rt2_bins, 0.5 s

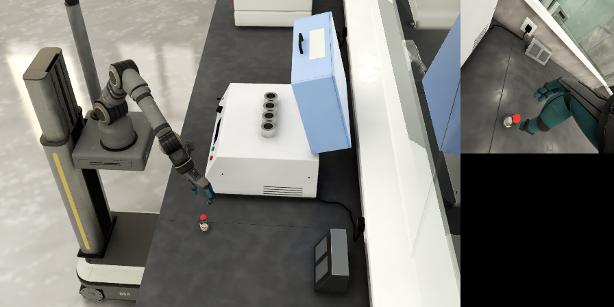R 459 -364 152, 0 0 -100, 84 -55 0, 52, tips 12 7 105, 18 71 106, 3 72 105. Camera 750 -1607 1489, -11 73 -67, 99 11 -5

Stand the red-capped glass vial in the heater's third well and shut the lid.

0 127 121 106 127 128 128 90 128 128 128 128 128 128 128 128 128
